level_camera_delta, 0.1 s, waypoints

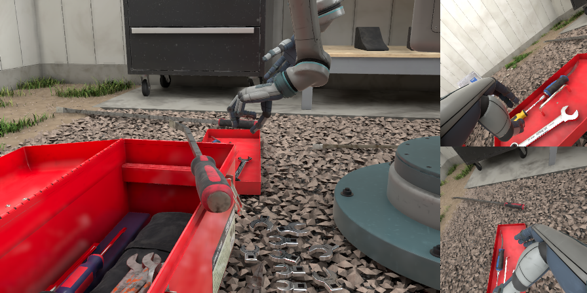R 133 137 1248, -80 54 -27, 13 59 80, 93, tips 15 -10 122, 21 103 119, 4 105 123, -13 105 119, -28 101 98. L 61 259 1072, -29 95 15, 92 31 -22, 32, tips 15 -24 122, 24 -71 123, 6 -71 123, -9 -32 79, -18 -32 70. Camera 391, 0 28 96, 100 1 0

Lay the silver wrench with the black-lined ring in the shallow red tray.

R500500500500500500500 L506483498502499509503t500501500i500498500m500499500r500500499l500500500
